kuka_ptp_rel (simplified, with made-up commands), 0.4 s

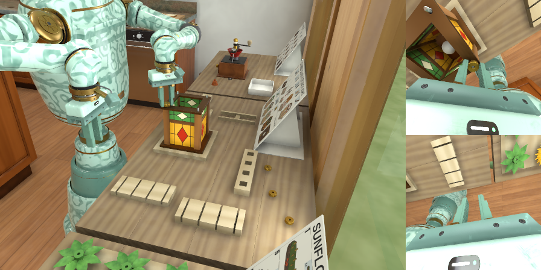R joints 40 100 -41 132 122 -96 -114, 299 -406 1043, 0 1 -100, 0 -100 -1, 24. L joints 80 6 -84 104 117 -120 -92, 358 -43 998, 1 0 -100, -75 -66 0, 25. Torso joints 375. Base. Camera 736 -993 1468, -21 83 -51, 97 26 3

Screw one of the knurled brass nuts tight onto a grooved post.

R: PTP_REL {A1 0.03, A2 0.12, A3 -0.08, A4 0.03, A5 -0.03, A6 0.14, A7 -0.11}
L: PTP_REL {A1 -0.01, A2 0.05, A3 0.01, A4 0.15, A5 -0.14, A6 0.15, A7 0.25}
L: GRIP(41.6)
